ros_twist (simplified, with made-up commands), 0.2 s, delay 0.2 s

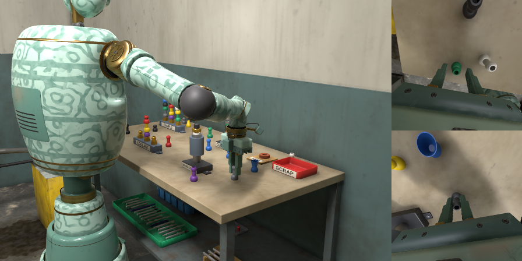R 299 -478 882, -2 1 -100, -27 -96 -1, 18. L 352 293 880, -1 0 -100, -26 -97 0, 44. Base. Camera -742 -1181 1347, 74 62 -25, 64 -77 -1

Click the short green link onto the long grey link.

right_twist: {linear: {x: 0.000, y: 0.000, z: 0.000}, angular: {x: 0.00, y: 0.00, z: 0.00}}
right_gripper: {position: 0.000}
left_twist: {linear: {x: 0.002, y: 0.000, z: -0.001}, angular: {x: 0.00, y: 0.00, z: 0.00}}
left_gripper: {position: 0.004}
cmd_vel: {linear: {x: 0.000, y: 0.000}, angular: {z: 0.00}}
